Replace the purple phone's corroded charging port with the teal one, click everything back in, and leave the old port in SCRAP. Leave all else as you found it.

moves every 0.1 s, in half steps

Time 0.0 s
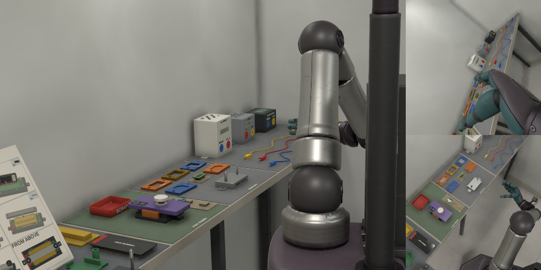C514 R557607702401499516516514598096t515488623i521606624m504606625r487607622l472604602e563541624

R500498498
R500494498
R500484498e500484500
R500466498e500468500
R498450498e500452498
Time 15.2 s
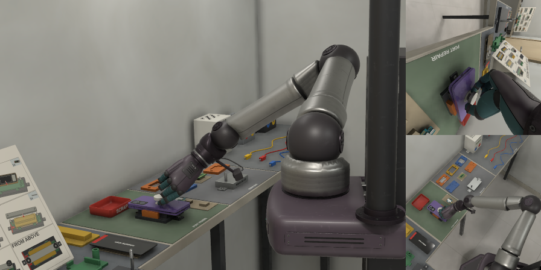C514 R466646670435562544460521411016t514525624i515567625m506544564r490543557l478541552e580559654

Rt500503499i500498499
Rt501500500i501500500l500500499
Rt500498500i500502500
Rt500496500i500505500m500500499
Rt500490500i500512500m500499502r500500502l500500501
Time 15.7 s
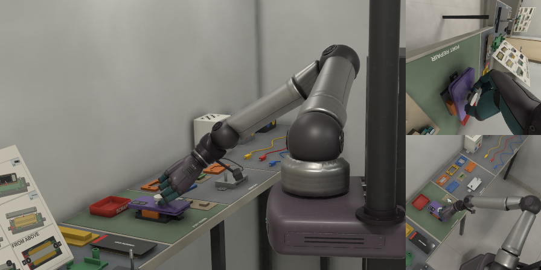C514 R466646670435562544460521411019t514522624i515567625m506545564r490543557l478541552e580559654

Rt500487500i500519501m500499505r500498504l500500503
Ri500521500m500499507r500499504l500499503
Rt500495500i500519500m500500506r500500504l501498505
Ri501514499m500500505r500500503
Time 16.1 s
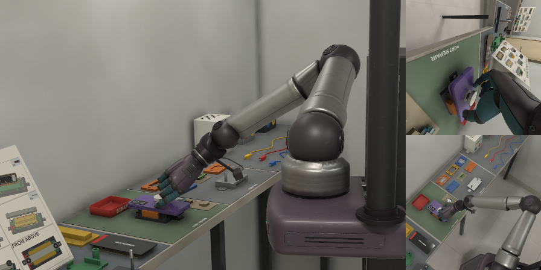C514 R466646670435562544460521411040t514510625i514586625m506543572r490542562l478540556e580559654

Rl501499504
Rt501500500i502503500r500500502
Ri501499501r500500502
Ri500495501l500500501
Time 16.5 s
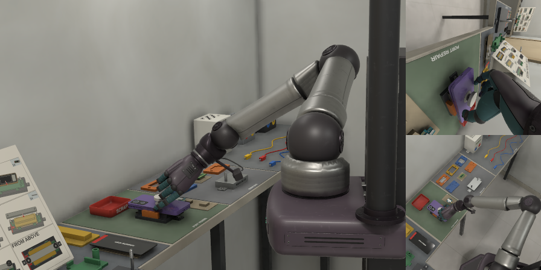C514 R466646670435562544460521411043t515510625i516593625m506543574r490541564l479539559e580559654

Ri500494501r500499501
Ri500493500
Ri501493500r500499501
Ri500492500
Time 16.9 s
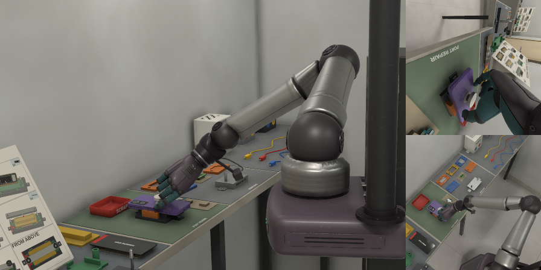C514 R466646670435562543460521411041t515510625i515588625m506543574r490540566l479539560e580559654

Ri500493500
Rt499502500i500492500
R500498500498502502500t500503500i501496500
R500498500494504505500t500508499i501491500m500500498r500500498l500500498
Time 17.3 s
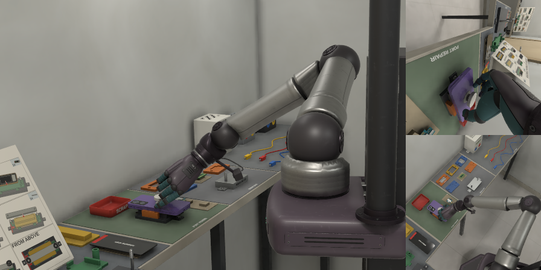C514 R466646670435562543460521411038t515511625i515584625m506543574r490540566l479539560e580559654

R500496500493506509500t501513499i501486500m500500497r500500497l501500497
R500496502491506509500t501512499i501486499m500500497
R500496502491506511500t500495500i500498500m500500502r500500502l500500502
R498496504491506511500t499491501r500500502l500500502
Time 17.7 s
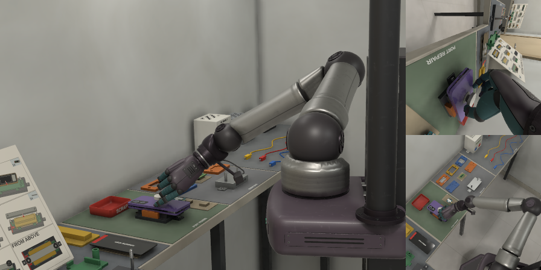C514 R466646670433561542456513411030t516518624i515583625m506543572r491540565l479539558e583563654

R498496504491506511500t499490501
R498496502491506509500t500496500l500500501
R500496498491504509500
R500496496491504509500t500501500
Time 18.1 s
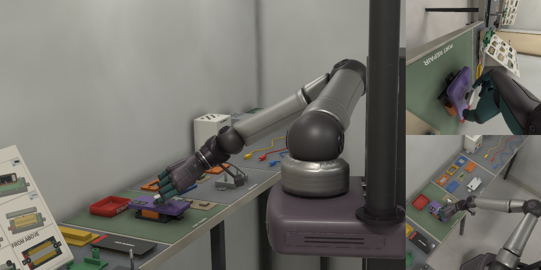C514 R465645671431560541453506412036t515511624i515581625m506543574r490540566l479539560e587568654

R500496498491504509500t500501500
R498498498493504509500
R498498498495504507500
hold
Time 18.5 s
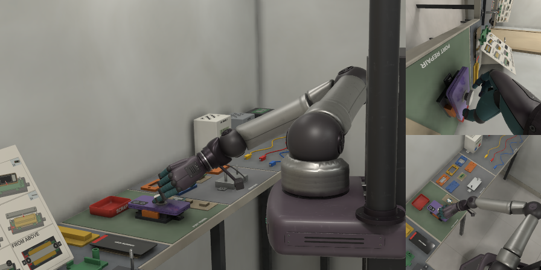C514 R465645671429558540451500413035t515512624i515581625m506543574r490540566l479539560e589573654

hold
hold
Rt500505500i500495500
hold
Ri500495500
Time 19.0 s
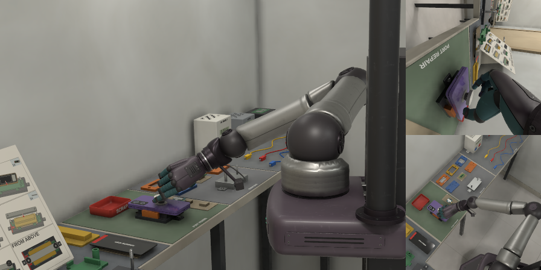C514 R465645671429558540451500413030t515515624i515577625m506543574r490540566l479539560e590574654

Rt500504500i500495500
Rt500504500i500495500
Rt500504500i500495500
Rt500504500i500495500
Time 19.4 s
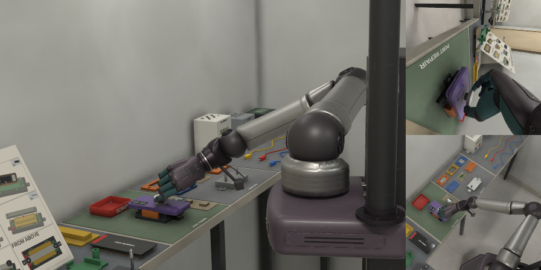C514 R465645670429558540451500413024t515519624i515573625m506543574r490540566l479539560e590574654

Rt500504500i500495500
Rt500504500i499500500
Rt500502499i500497499
Rt500507498i501491498m500500499r500500499l500500499
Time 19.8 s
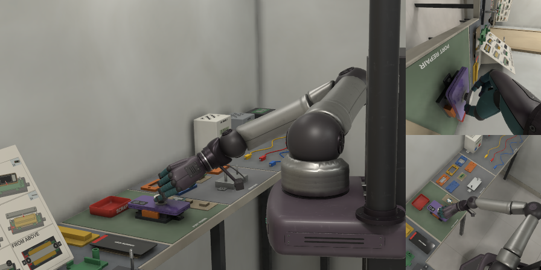C514 R465645670429558540451500413020t515522625i515571626m506543574r490540566l479539560e590574654

Rt500511498i502485497m500500497r500500497l501500497
Rt501514497i502485496
Rm500500497r500500497l501501497
R502496500t501514497i502486496m500500497r500500497l501500497
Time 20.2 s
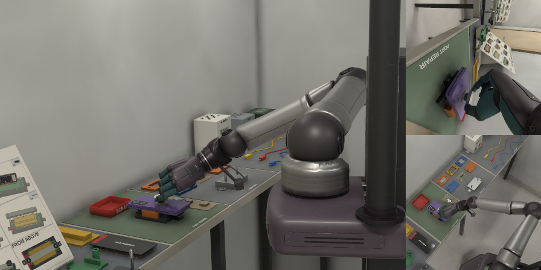C514 R465645670429558540451500413018t515523624i515569625m507543571r491540563l479539557e590574654

R502484498m500500497
R502472498m500500497r500500497l500500498
R500474498
R500484498i502486497m500500497r499501497l500500498
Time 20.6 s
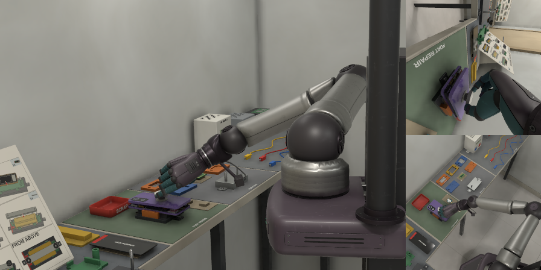C514 R465642670429558540450500413018t515523624i515569625m507543568r491540560l479539554e590571653

hold
Rm500500497l500501498
hold
Rm500501498r500501499
R497494490
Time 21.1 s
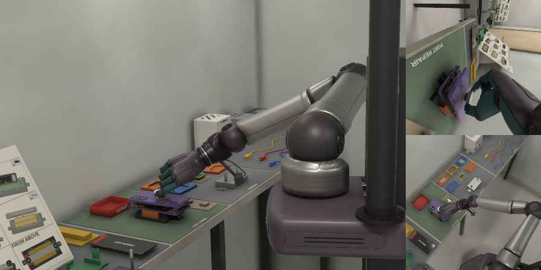C514 R465641671429558540450500413018t515523624i515569625m507544564r490541557l479540552e590571653

R490484479m500501499r500502499l500501499
R476480458
R461484432502500500500
R448492411502502500500
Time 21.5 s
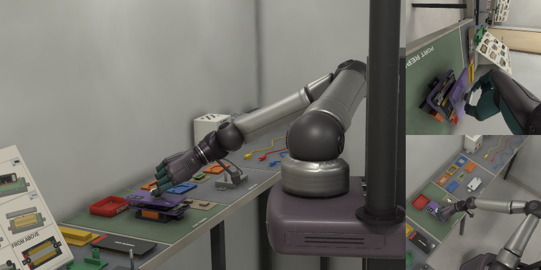C514 R462639665429558540450500413019t515523624i515569625m507545563r490543556l478541551e588568654

R441498396
R443514399502502500500
R453538414
R467558439
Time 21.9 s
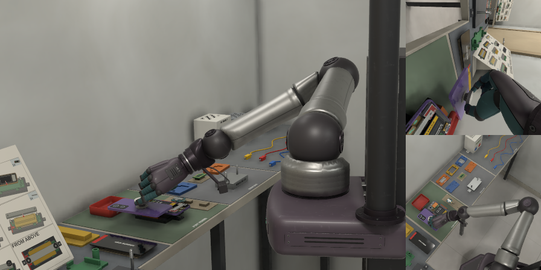C514 R453641650430558542450501414019t515523624i515569625m507545563r490543556l478541551e579568657

R482566466
R492558483
R499544494
R500528498
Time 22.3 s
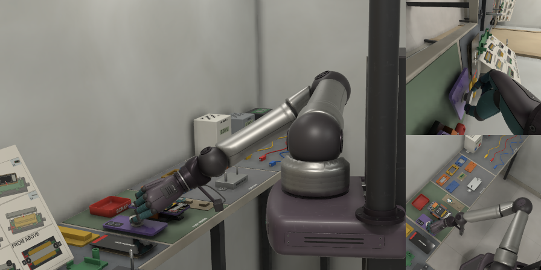C514 R450651646430558542449501414019t515523624i515569625m507545563r490543556l478541551e576577660

R502516498
hold
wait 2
R500500498t501513497i501489497
Rt501503500i500501501m500500502
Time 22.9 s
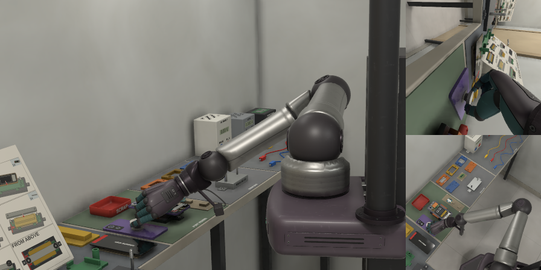C514 R451653646430558542449501414019t515523624i515569625m507545563r490543556l478541551e576579660

Rt501490502i500519502m500499505r500499502l500500501
Rt500476501i499529500m500498508r500499504l500500503
Rt500471499i500531497m500499508r500498507l501498506
Rt500478498i501519497m500500506r500499505l501499504
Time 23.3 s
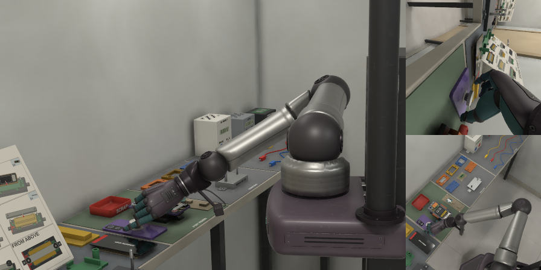C514 R450653646430558542450501414052t515503626i514596626m507543570r490541560l478541554e576579660

Rt500487498i501510498m500501504
Rt500492498r500500502l500500502
Rr500500502
R502486498t500513500i500489501r500500503l500499503
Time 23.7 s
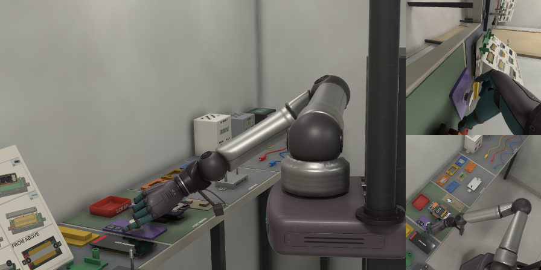C514 R450653646430558542450501414070t515489623i515604624m507544574r490541564l478540558e576579660

R502464498t500516499i500488501
R504448504493504493500t500515496i500488500
R511446511480510478500t500511490i500488490e474388485
R518454516466516463500t500512485i500487484e451356475
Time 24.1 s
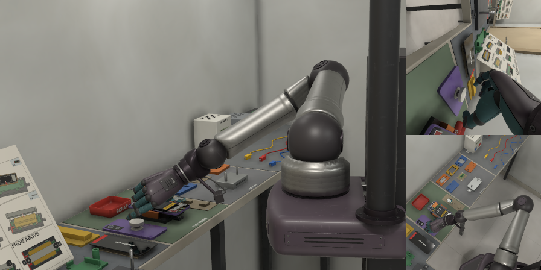C514 R451647646433562541448500415044t515507619i515588624m507544574r490541566l478539559e575569659

R522468522455520452500t501512487i501489484
R525476526450526449500t501513492i501491491
R527482529449532451500t501511497i501490497
R529486531449542457500t501512499i501489499
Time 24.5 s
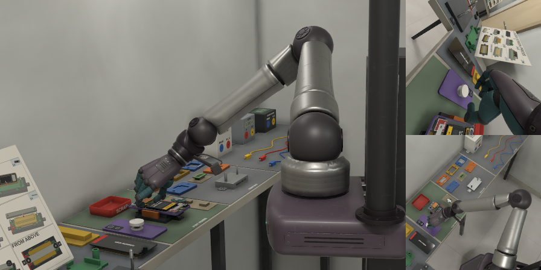C514 R457643650461589526434493425018t517524607i517571608m507544574r490541566l478539559e564547653

R532490533452552465500t501507500i501488500
R533492531459562474500i501495500
R535496528468570485500t501502500i501495500
R537498526475576493500t499495499i500498499
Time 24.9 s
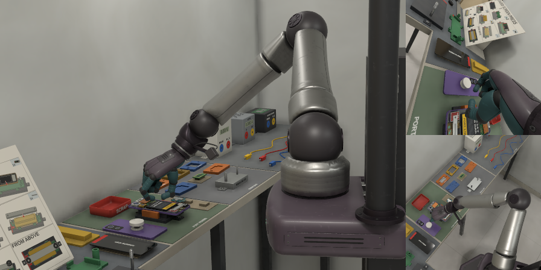C514 R462643655480597515414490450009t518530607i518563608m507544574r490541566l478539559e559537648

R539502526479578496500t500498498i501494498m500500498r500500498l501500499
R537502526482578498500t500502500i500499500m499500500r500499500l501500500
R537502526484580500500t501503501
R535502526484580500500t500504501m500500501r500500501l500500501
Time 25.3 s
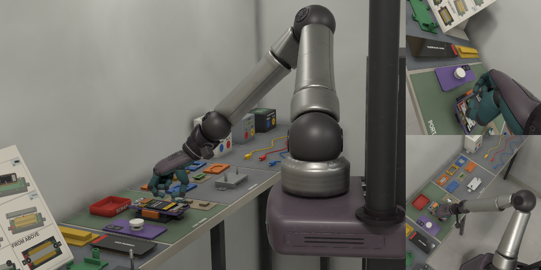C514 R469643660488599510401488499007t518530607i518561607m506544574r490540566l479539559e563534645

R537502526486580499500t500501499i500499499
R535504524486574499500t500504498i501496498m500500497r500501498l500500498
R533508523488568497500t500501500i500501501m500499500r499500500l501500500e499492494
R526522515490554499500m500500501r500500501l500500501e501510508
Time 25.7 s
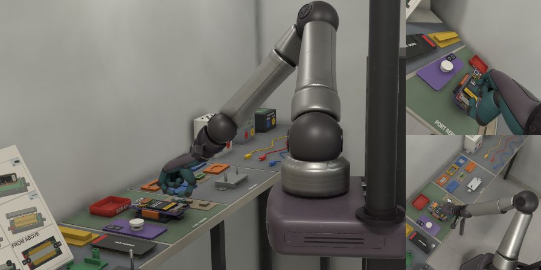C514 R474644664492599506409490540003t518533606i519560607m506543573r490540565l479539559e565531643

R517536510494536499500i499503501r500500501l500500501e505532524
R508540503e505540530
Re504530522
hold
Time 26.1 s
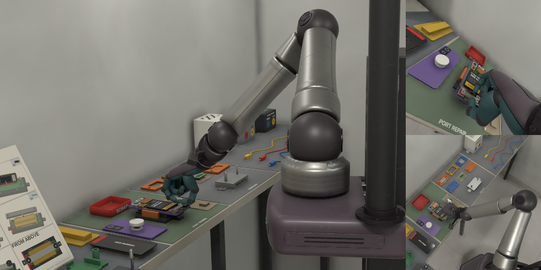C514 R476650665493600505414491550005t518533607i518562608m506544574r490540566l479539560e565536647

R500502498500500500500
hold
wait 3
R498508500
R496516500
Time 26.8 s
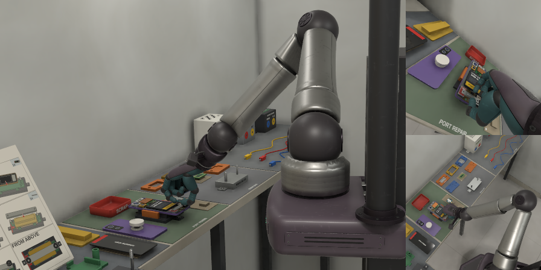C514 R476650665493600505414491550005t518533607i518562608m506544574r490540566l479539560e565537647

R496518500
R498514500
R500508500
hold
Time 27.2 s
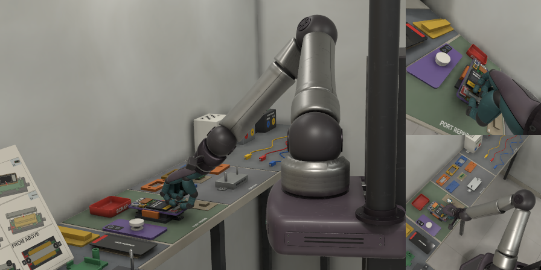C514 R475653665492600505414491550005t518533606i518562608m506544574r490540566l479539560e565540649

hold
hold
Rt500505500i501495500
hold
hold
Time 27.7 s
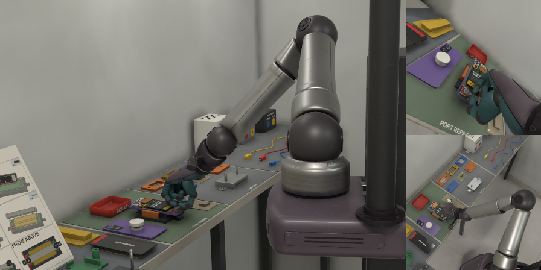C514 R475653665493600505414491550000t518536606i519558608m506544574r490540566l479539560e565540649

Rt500500501i499500500
Rt500501498i500496498m500500499r500500499l500500499
Rt501506496i502491495m500500497r500500497l500500497
Rt501510494i502488493l501500497
Rm500500497r500500497
R502502496498500496500t501512494i502488493m500500497r500500497l501501497
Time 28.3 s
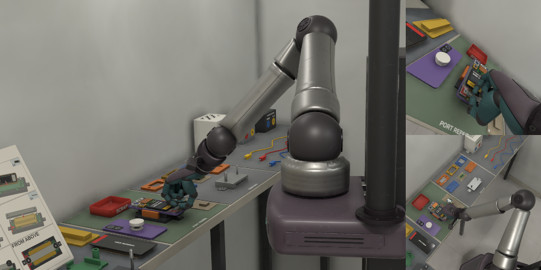C514 R475653665493600505414491550000t518536606i518558608m506544571r490540563l479539557e565540649

R502506498495500490500m500500497
R500506498493500491500m500500497r500500497
R500506498495500492500t501511494m500500497r500500497l500500498
hold
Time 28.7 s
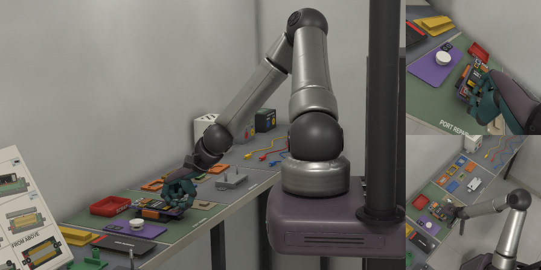C514 R475653665497600502414496551000t518536606i518558607m507544568r490540560l479540554e559535647

Rm500500497r500501497l500500498
hold
Rm500500497l500501499
R502502498
R502500498m500501498r499501499l500501499
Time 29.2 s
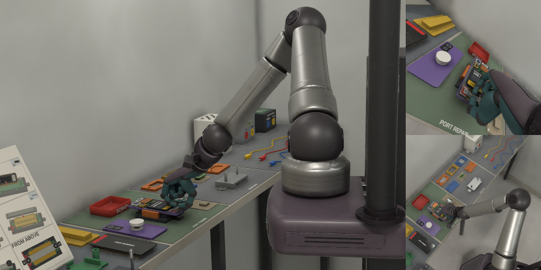C514 R475653665498600502414497551000t518536606i519558607m507544563r490541557l478541552e558535647

R502496498
R502494498
R502492498
hold
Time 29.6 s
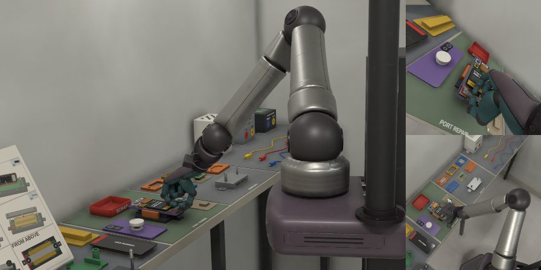C514 R475653665498600501414497551000t518536606i518557608m507545562r490542556l478541551e558534646

R502490498
R502488498
R502488496
R500492498
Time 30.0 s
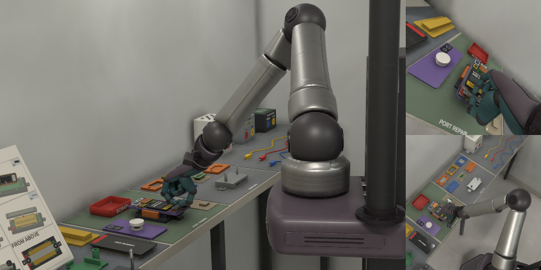C514 R475651665498600501414497551000t518536606i519557608m507545562r490542556l478541551e558532645

R500490498
R502488498
R502484498
R502482498
